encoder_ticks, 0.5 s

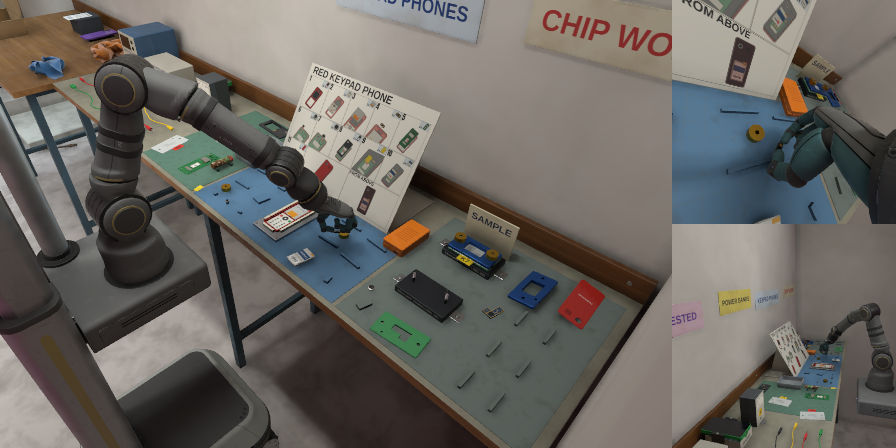R joints 3 12 -41 118 26 18 -16, 409 -284 38, 4 5 -100, 69 -72 -1, 6, tips 15 26 90, 16 50 91, 6 37 54. Torso joints 474. Base. Camera -145 -841 704, 54 55 -63, 72 -70 1
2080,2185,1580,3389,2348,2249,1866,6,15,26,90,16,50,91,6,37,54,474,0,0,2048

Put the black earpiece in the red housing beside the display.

1439,2390,1138,3409,2051,2399,2743,0,15,29,88,16,46,90,6,38,54,474,0,0,2048
